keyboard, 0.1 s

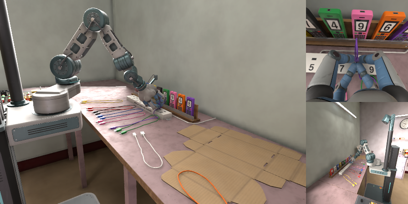R 32 360 1094, 54 76 36, -2 45 -89, 9, tips 0 -20 154, 18 0 154, 0 7 151, -9 0 151. Base. Camera 416, 0 30 95, 100 -1 0

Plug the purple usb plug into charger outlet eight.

> f1 s1 x9 index 0 0 1
